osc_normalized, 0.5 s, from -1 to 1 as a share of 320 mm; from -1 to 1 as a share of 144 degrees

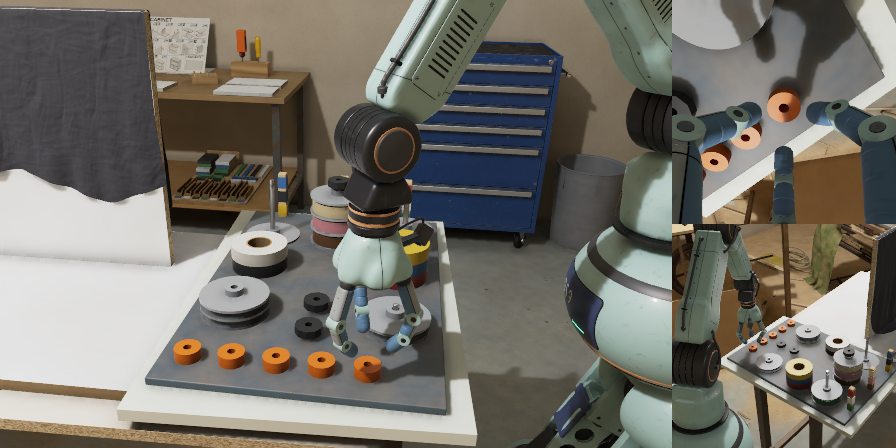R 409 215 125, -1 0 -100, -27 96 0, 43, tips 0 -30 146, 25 15 147, -26 15 147. Base. Camera 411 840 554, 6 -91 -41, -100 -7 2

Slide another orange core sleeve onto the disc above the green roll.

[-0.002, -0.003, -0.066, 0.000, 0.000, 0.000, 0.40, 0.000, 0.000, 0.000, 0.000, 0.000, 0.000, 0.000, 0.000, 0.000, 0.000, 0.000, 0.000]
